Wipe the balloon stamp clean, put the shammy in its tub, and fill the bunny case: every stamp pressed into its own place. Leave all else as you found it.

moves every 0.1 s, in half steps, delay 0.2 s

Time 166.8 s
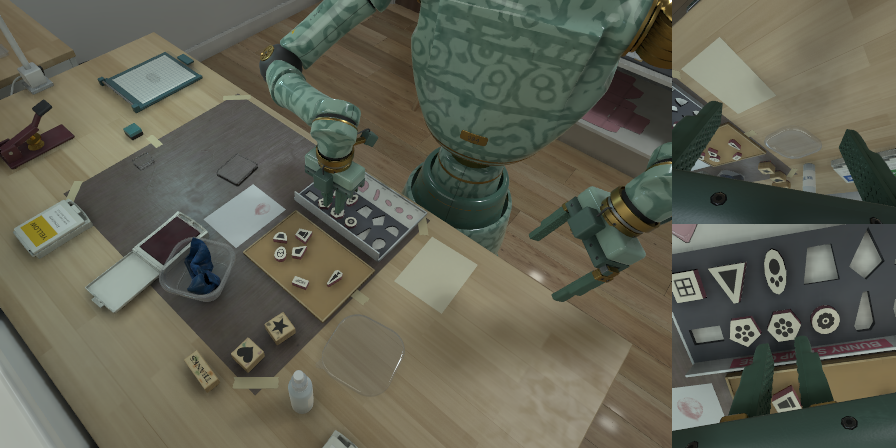C553 R500680395500600500578500438020e474640461 L585647342459591498504500400100e679605353

R418498421498512502500e516492441
R426500430498510502500e519490443
R449508451498506502500
R472516473498504502500
R488512490
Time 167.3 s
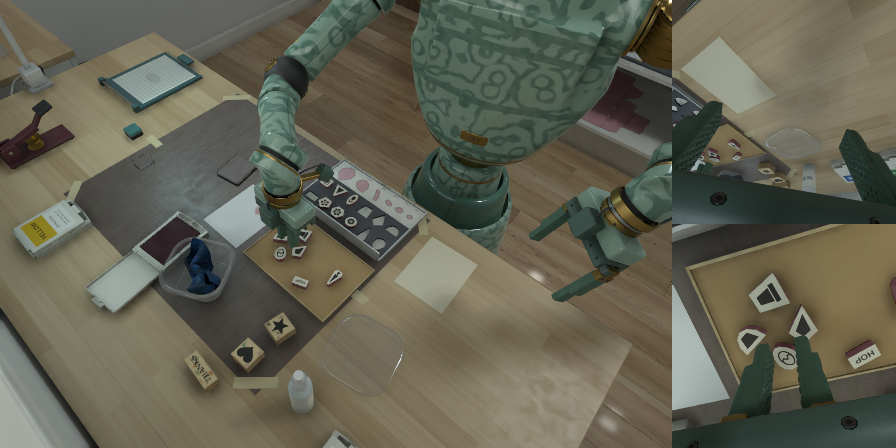C553 R479681374501600501571500430020e478638446 L585647342459591498504500400100e679605353

hold
hold
hold
hold
R496510499500498500514
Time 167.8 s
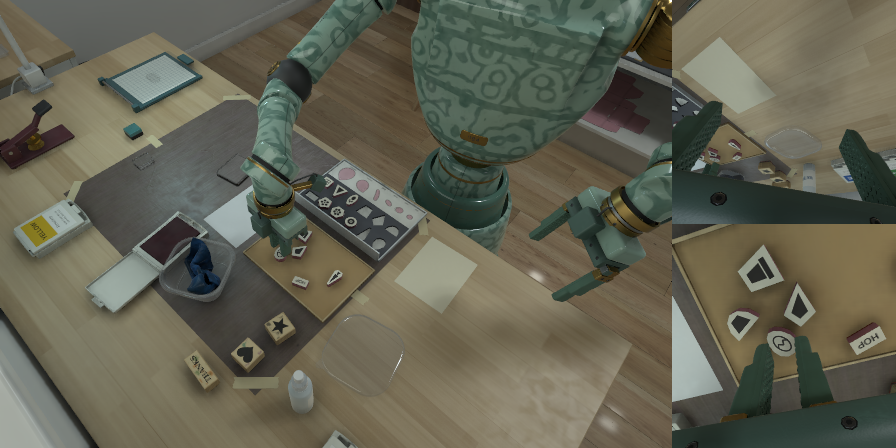C553 R477683372500600500571500429020e479638443 L585647342459591498504500400100e679605354

R494518499500496500500
R498520498
R500518500
hold
R500502500
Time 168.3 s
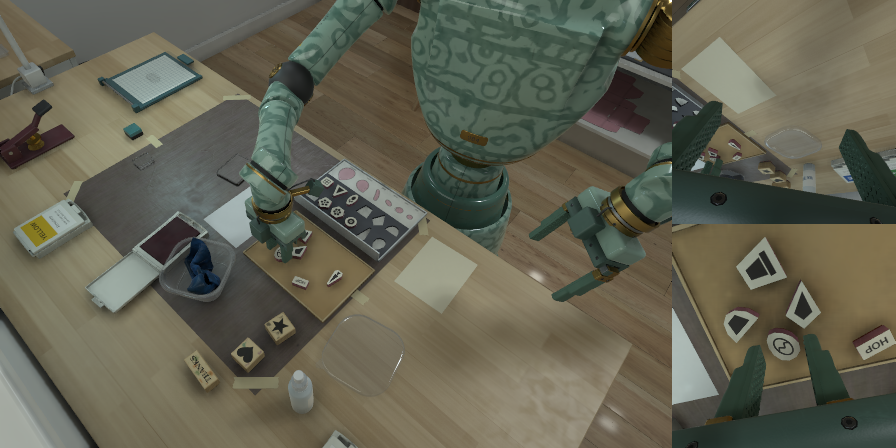C553 R476687372500600500572500430034e480639443 L585647342459591498504500400100e679605354

hold
hold
R500498502498500500482
hold
R500500500500500500500
R502500500
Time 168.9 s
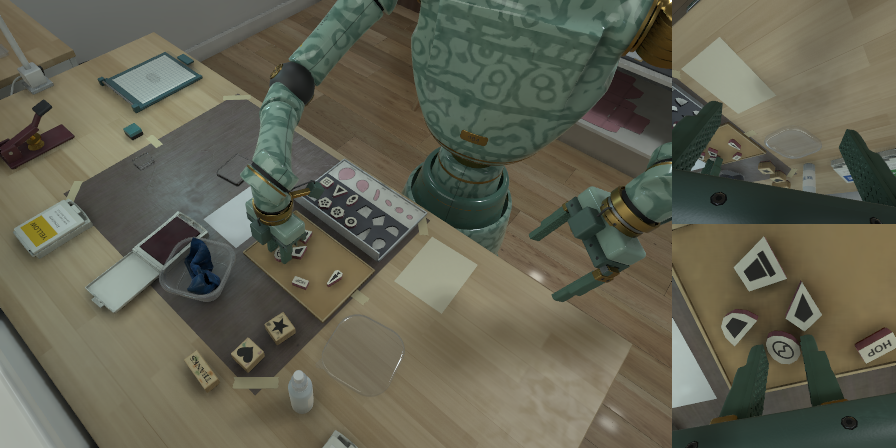C553 R476687372500600500572500430024e481639443 L585647342459591498504500400100e679605354

R502496500
R500480502
R502462502500496500500
R519456504500474500500
R536460507500450500500
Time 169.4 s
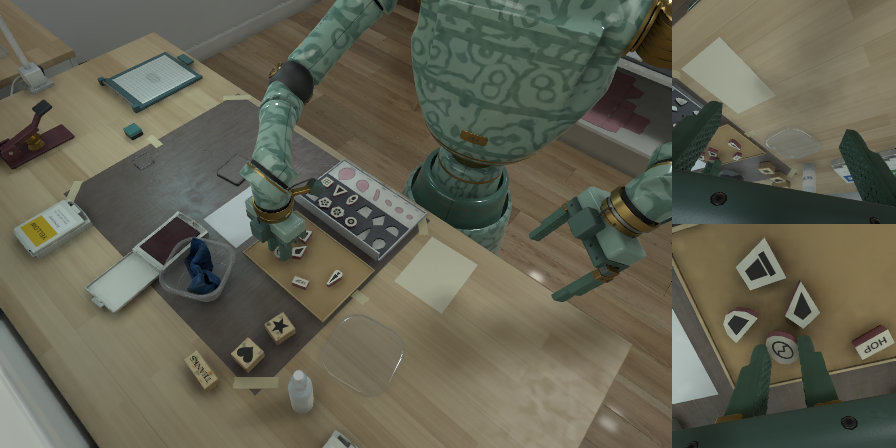C553 R476683372500600500573500431024e479638443 L585647342459591498504500400100e679605354

R545476509502436500500
R549492508502428502500e510510498
R551498508500426502500e516518499
R551500508500428500500e514516499
R551500510502428500500e512512498
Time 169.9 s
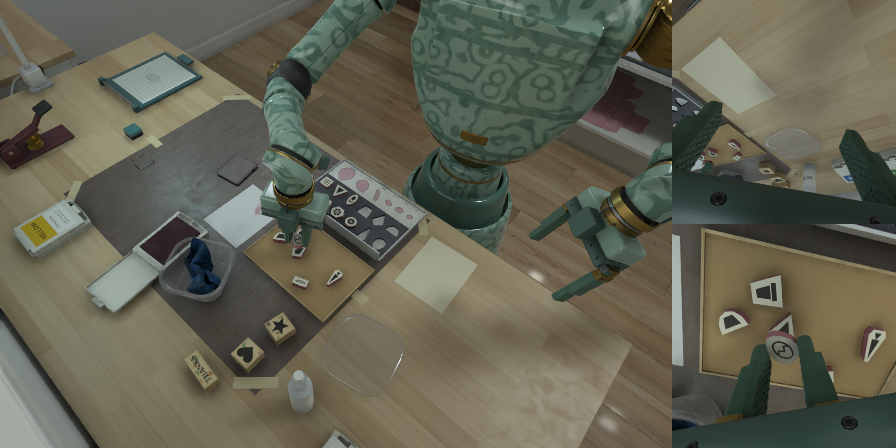C553 R488678373499600499599500484024e480639443 L585647342459591498504500400100e679605354

R551500508502428500500e513512495
R551500508500428500500e516514497
R551500510500426502500e507504496
R553500509500426502500e501496494
R551498508500428500500e507502492
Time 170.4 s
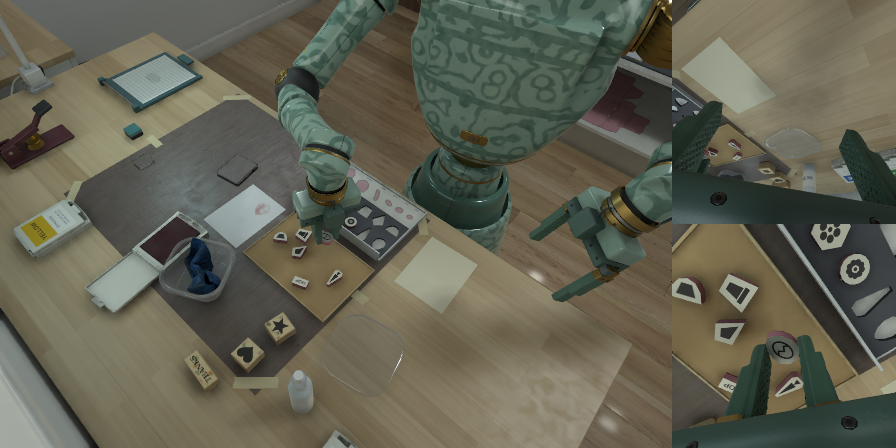C553 R501678375500600500590500544024e483642443 L585647342459591498504500400100e679605353

R551500508502428500500e508502490
R551500508502428500500e506498489
R551498508500428500500e508500490
R551500508500428500500e506496489
R551504508500426500500e510500488
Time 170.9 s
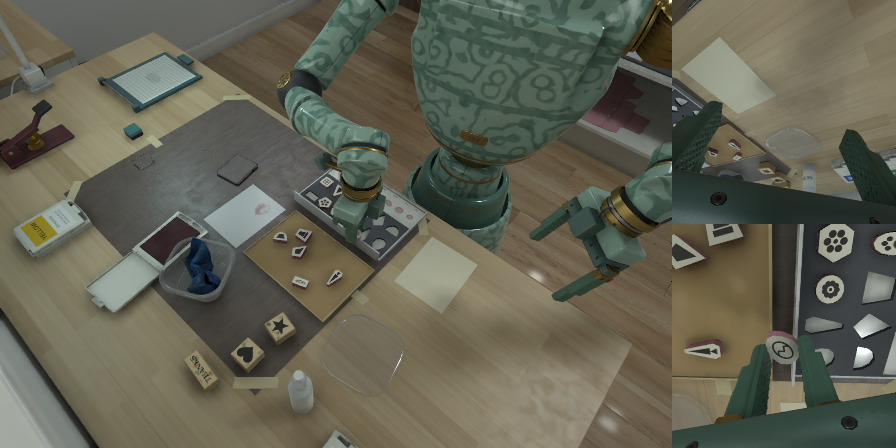C553 R514678378500600500541500591024e485642441 L585647342459591498504500400100e679605353

R549510508500430500500e521514492
R534522507500452500500e527526501
R519530504500474500500
R507522503500488500500
hold
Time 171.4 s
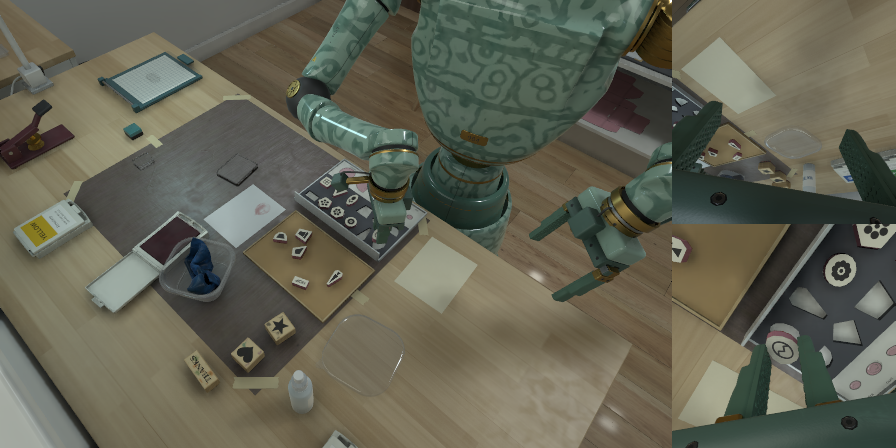C553 R526681379500600500485500599024e489644438 L585647342459591498504500400100e679605353

R500500500
hold
R500500500
R500506502500502500500
R500514502500504500500
R500516502
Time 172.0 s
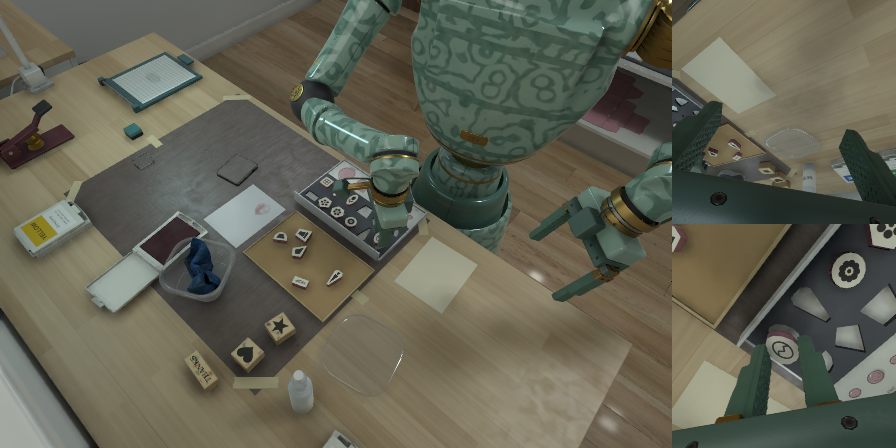C553 R526684379500600500482500598024e491646439 L585647342459591498504500400100e679605353

R500512502
R500506500
hold
hold
R500500500
hold
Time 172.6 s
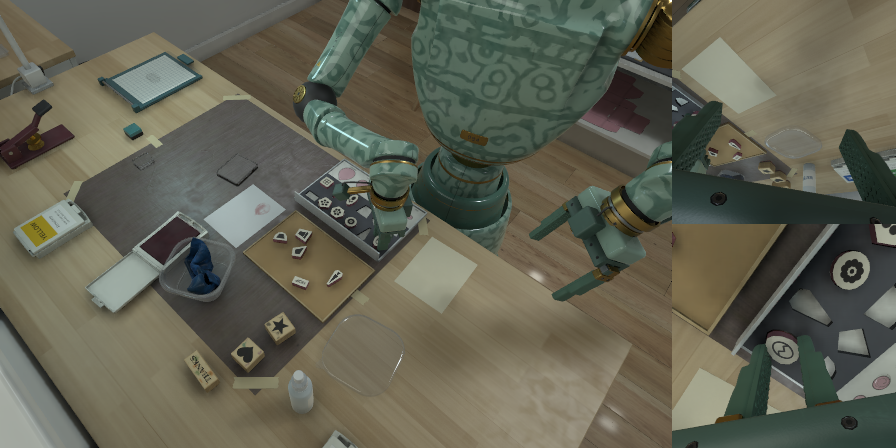C553 R527687380500600500483500599024e492648441 L585647342459591498504500400100e679605353

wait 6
R500500500500500500510
R500500500500500500504
hold
R500494502
R500488502
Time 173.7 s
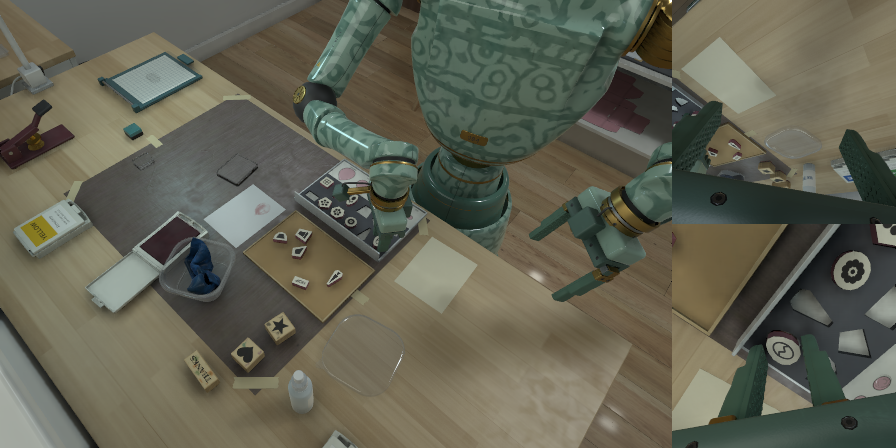C553 R526687380500600500483500599028e492648440 L585647342459591498504500400100e679605353

R500490502
hold
R500498500
hold
R500500500500500500472
R500500502
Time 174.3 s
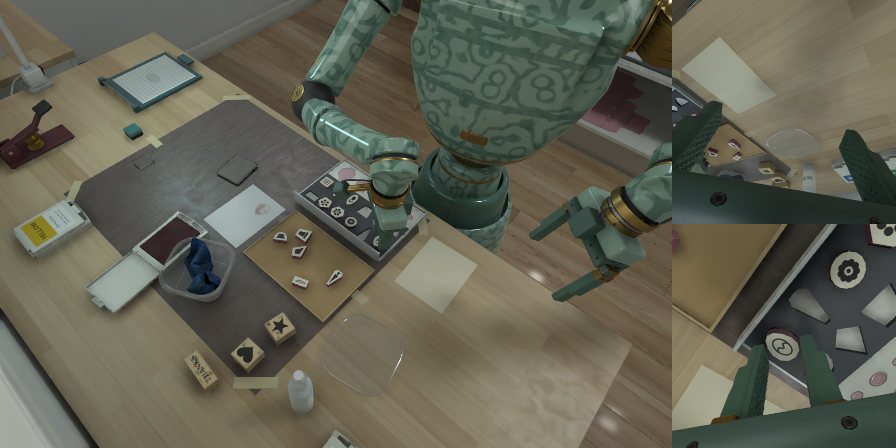C553 R526685380500600500483500599028e491647440 L585647342459591498504500400100e679605353

hold
hold
hold
R500504500
R500512500
R498516500
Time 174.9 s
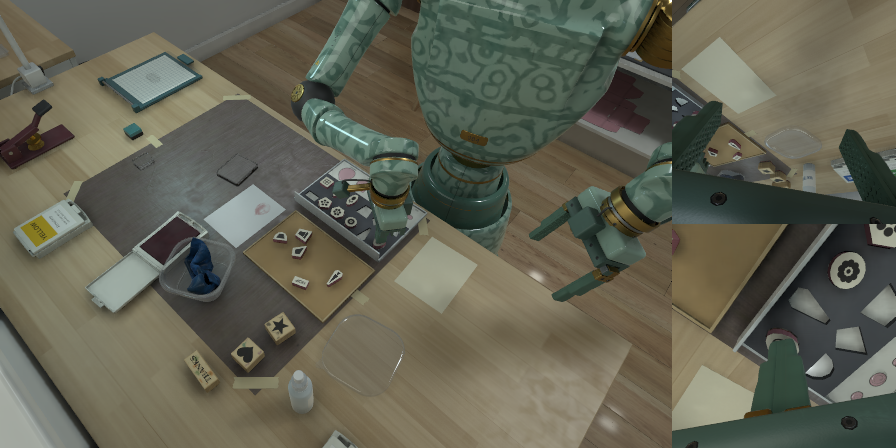C553 R526685380500600500483500599000e491647440 L585647342459591498504500400100e679605353

R498520500
R498520500
R498518500
R498510500
R498498500
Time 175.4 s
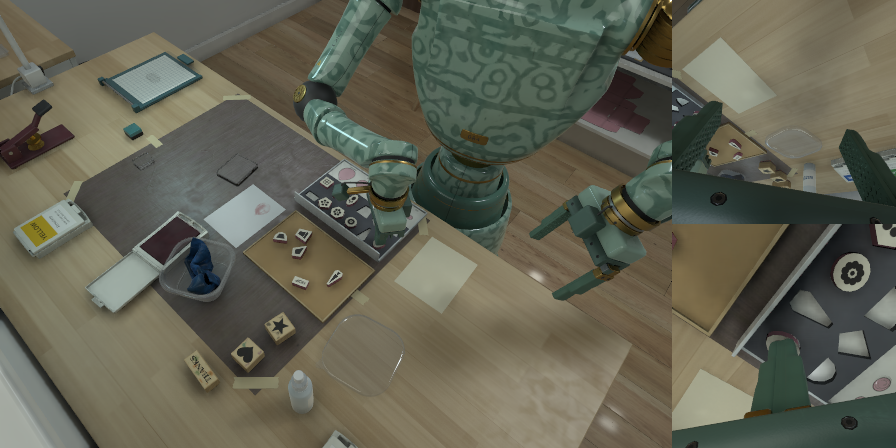C553 R526687380500600500483500599000e492648441 L585647342459591498504500400100e679605354

R498492500
R500492500498500500500
hold
R500498502
R500498502500500500529
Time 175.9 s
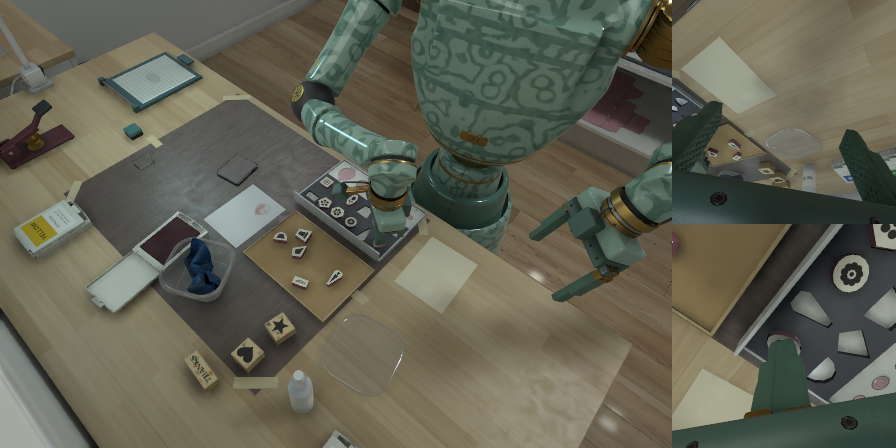C553 R526686379500600500483500599000e491647440 L585647342459591498504500400100e679605353

R500490502
R498476500
R472472502500506500500e480484502
R434478506500512500500e468486521
R404488508500518500500e460488535
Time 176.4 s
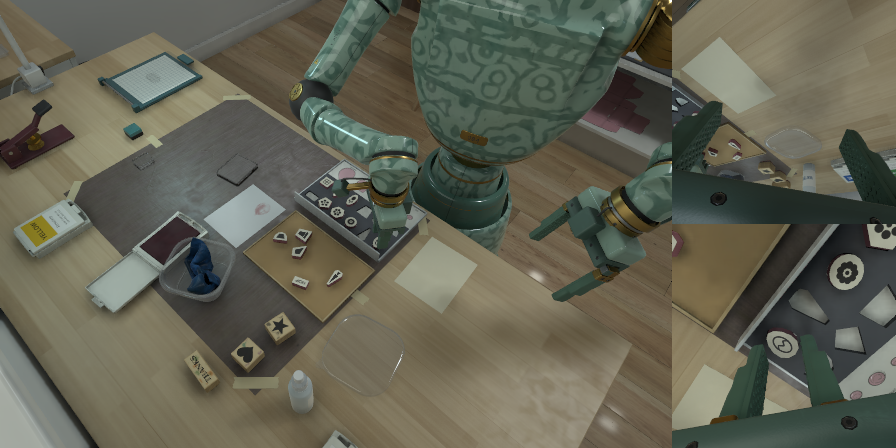C553 R526683380500600500483500599029e490646439 L585647342459591498504500400100e679605353

R389496509500520500500e462488541
R383498508500520500500e465488540
R383498508500522500500e471488535
R387500507500522500500e475490528
R393500508500520500500e480490523
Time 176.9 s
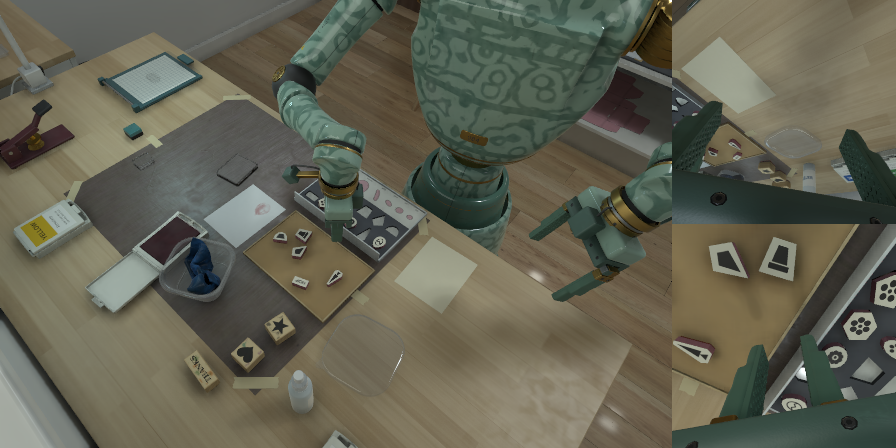C553 R501680381500600500499500600029e480642448 L585647342459591498504500400100e679605354

R418504507500514502500
R454514504498508502500
R480516502
hold
hold
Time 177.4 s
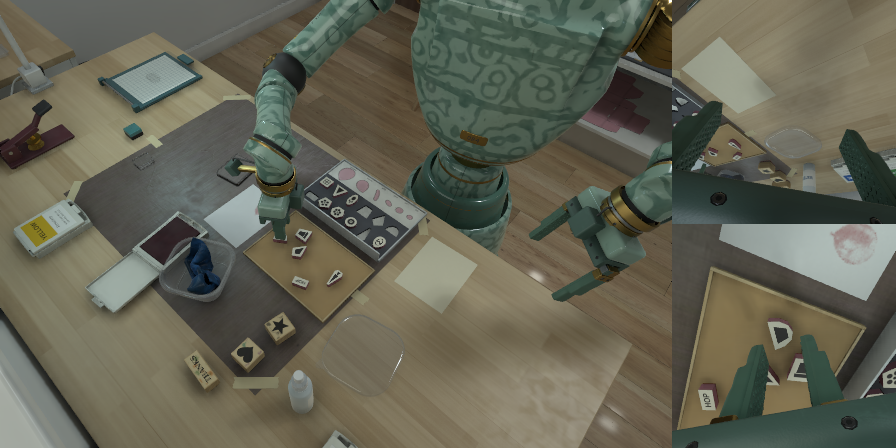C553 R477682383500600500514500599029e476640453 L585647342459591498504500400100e679605353

hold
hold
R502510500
R502520500500502500500
R500522500
R500518500
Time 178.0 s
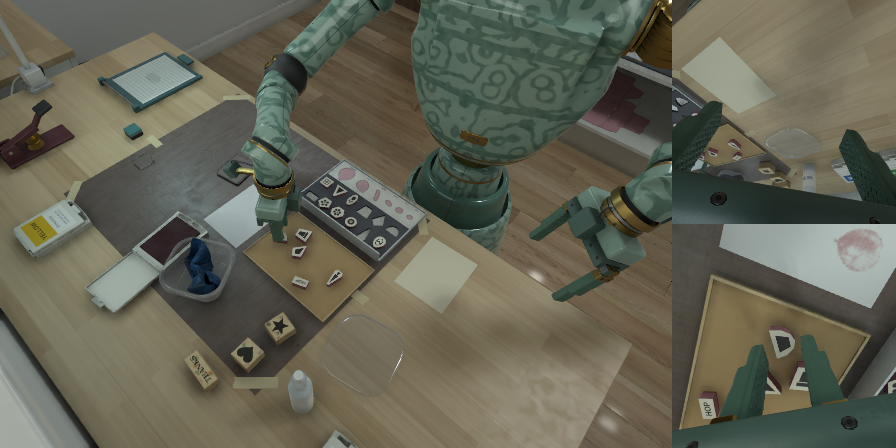C553 R476685382500600500515500599029e477642454 L585647342459591498504500400100e679605353

R500510502
hold
hold
hold
R500500500500500500482
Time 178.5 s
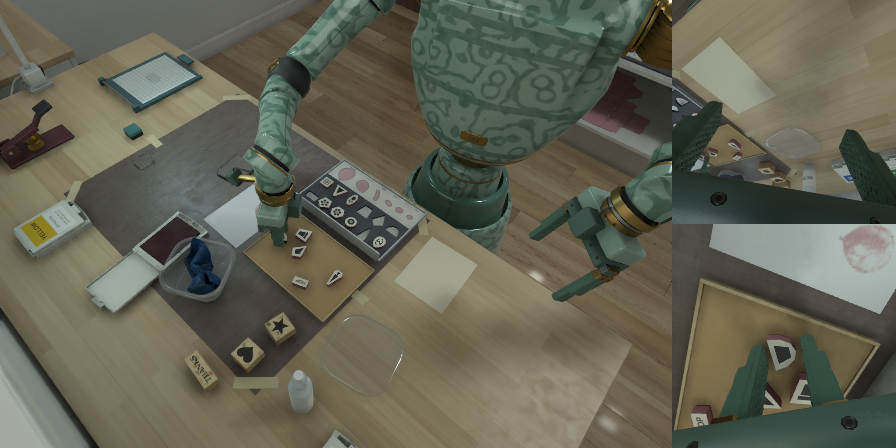C553 R476688383500600500515500599029e478643454 L585647342459591498504500400100e679605353

hold
hold
hold
R502490500
R502474502
R515456503500504500500
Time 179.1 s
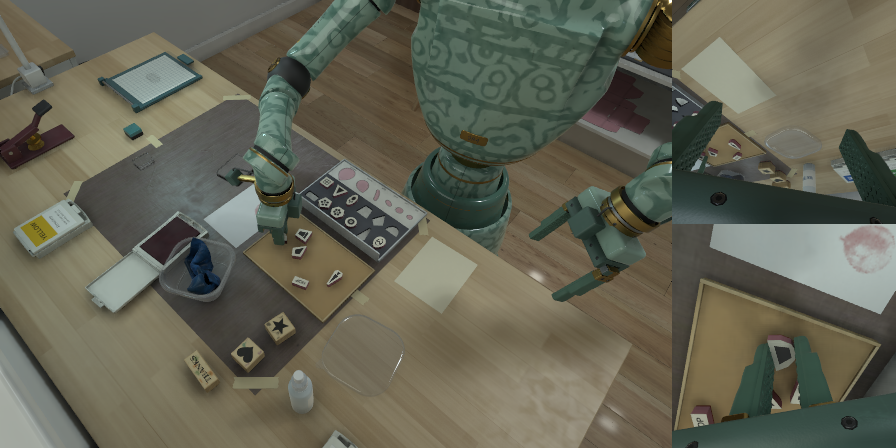C553 R476688383500600500515500599019e478643454 L585647342459591498504500400100e679605353

R542442505502512500500
R573450509502520500500
R602474511500530498500
R619494514500534498500e509502484
R625500513502536498500e517504472
